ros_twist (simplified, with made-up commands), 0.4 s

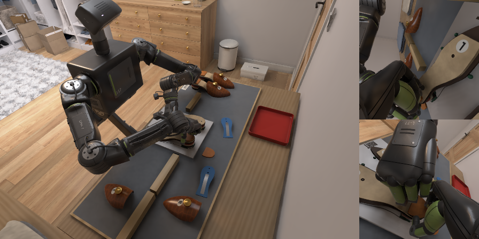R 466 -59 68, 0 0 -100, 0 100 0, 32, tips 16 15 107, 16 79 108, 6 44 74, -10 41 66, -21 40 60. L 419 -54 80, 58 -1 -81, 1 100 -1, 0, tips 21 -44 80, 18 -46 124, 6 -44 74, -10 -40 66, -22 -39 60. Base. Camera 758 -614 775, -37 62 -69, 88 47 -5

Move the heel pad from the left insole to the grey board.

right_twist: {linear: {x: 0.000, y: 0.000, z: -0.001}, angular: {x: 0.00, y: 0.00, z: 0.00}}
right_gripper: {position: 0.029}
right_thumb: {thumb_x: 0.000, thumb_y: 0.000, thumb_z: 0.000}
right_index: {index_x: 0.003, index_y: -0.012, index_z: -0.002}
right_middle: {middle_x: 0.000, middle_y: 0.000, middle_z: 0.000}
right_ring: {ring_x: 0.000, ring_y: 0.000, ring_z: 0.000}
right_little: {little_x: 0.000, little_y: 0.000, little_z: 0.000}
left_twist: {linear: {x: -0.003, y: 0.000, z: -0.021}, angular: {x: 0.00, y: 0.00, z: 0.00}}
left_gripper: {position: 0.000}
left_thumb: {thumb_x: 0.000, thumb_y: 0.000, thumb_z: 0.000}
left_index: {index_x: 0.000, index_y: 0.000, index_z: 0.000}
left_middle: {middle_x: 0.000, middle_y: 0.000, middle_z: 0.000}
left_ring: {ring_x: 0.000, ring_y: 0.000, ring_z: 0.000}
left_little: {little_x: 0.000, little_y: 0.000, little_z: 0.000}
cmd_vel: {linear: {x: 0.000, y: 0.000}, angular: {z: 0.000}}
